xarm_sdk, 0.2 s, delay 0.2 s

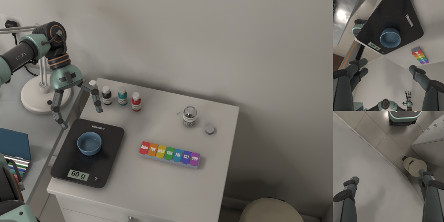R 656 -237 207, 0 0 -100, 0 100 0, 126, tips 0 -75 146, 12 74 147, -12 74 147. L 348 570 156, -1 -66 -75, 100 1 -1, 91, tips 0 55 146, 12 -54 147, -12 -54 147. Camera 146 -190 1175, 33 51 -80, 86 -51 2
right.set_servo_cartesian([656.4, -236.8, 207.5, -179.9, -0.1, -180.0])
right.set_gripper_position(850)
right.move_thumb(0.0, -74.9, 145.6)
right.move_index(11.5, 73.6, 146.7)
right.move_middle(-11.5, 73.6, 146.7)
left.set_servo_cartesian([347.6, 569.6, 155.9, -178.9, 41.4, 91.2])
left.set_gripper_position(617)
left.move_thumb(0.0, 54.8, 145.6)
left.move_index(11.5, -53.9, 147.0)
left.move_middle(-11.5, -53.5, 146.8)

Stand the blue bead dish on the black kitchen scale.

finish()
